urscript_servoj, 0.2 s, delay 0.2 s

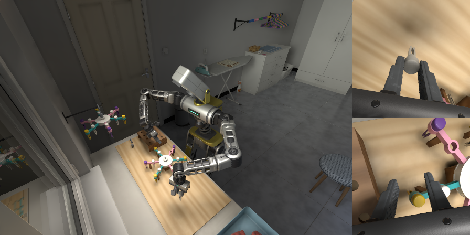R joints 97 64 -116 117 -69 64 49, 320 -197 136, -25 37 -90, 14 93 34, 40. L joints 91 46 -99 85 91 -82 -128, 508 262 166, 1 1 -100, 24 -97 0, 22. Torso joints 457. Base. Camera 855 687 1113, -52 -62 -59, -74 67 -6
servoj([1.6928, 1.1107, -2.0316, 2.0477, -1.2015, 1.1198, 0.8529]) # right
rq_move(163) # right
servoj([1.5914, 0.8045, -1.7222, 1.4784, 1.5895, -1.4350, -2.2275]) # left
rq_move(204) # left
set_torso([0.457])
set_base([0.000, 0.000, 0.0000])

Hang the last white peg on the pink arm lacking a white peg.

servoj([1.5552, 1.3155, -1.9702, 1.6859, -0.7546, 0.9929, 0.6323]) # right
servoj([1.6730, 0.7194, -1.7159, 1.7697, 1.6308, -1.4830, -2.2376]) # left
rq_move(222) # left
set_torso([0.454])
set_base([0.000, 0.000, 0.0001])
